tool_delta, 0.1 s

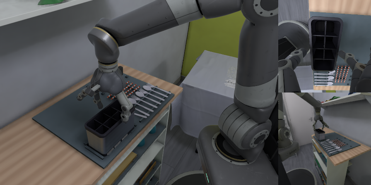R -91 527 590, -2 100 1, -82 -2 58, 93, tips 0 -65 176, 30 124 157, 0 51 178, -30 125 157. Base. Camera 681, 1 60 80, 100 -2 0

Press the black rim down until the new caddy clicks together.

R500500501500500500489t500510500i500500500m500496500r500500500
